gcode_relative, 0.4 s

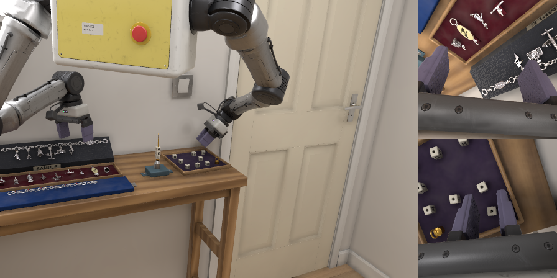R 527 -99 63, -31 57 -76, 88 48 0, 27. L 202 258 133, 2 -11 -99, 28 96 -10, 94. Base. Camera -922 -379 567, 93 16 -32, 20 -98 8

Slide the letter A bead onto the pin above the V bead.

T1 G91 G1 X1.0 Y-0.3 Z-8.8
